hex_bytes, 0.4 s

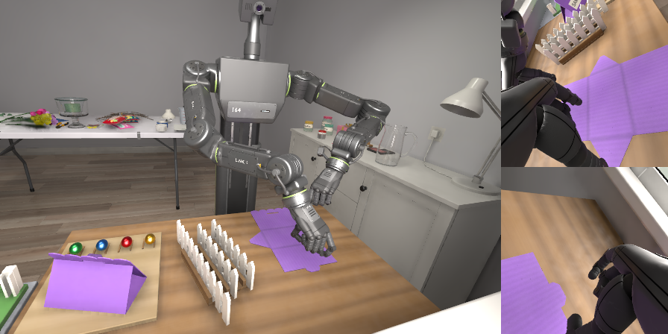R 168 367 455, -1 100 5, 70 4 -71, 31, tips 13 9 91, 13 69 91, 5 37 62, -8 34 55, -18 33 50. L 220 335 615, 2 100 7, 72 -6 70, 61, tips 13 11 103, 13 -89 104, 5 -37 62, -9 -33 56, -18 -33 50. Base. Camera 424, 2 35 94, 100 -7 0

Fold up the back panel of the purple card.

8088258C68207DB7CE9D680080080080080080080080080080080080080080080086479792C7947B28743E5800800800800800800800800800800800800800800800800800800
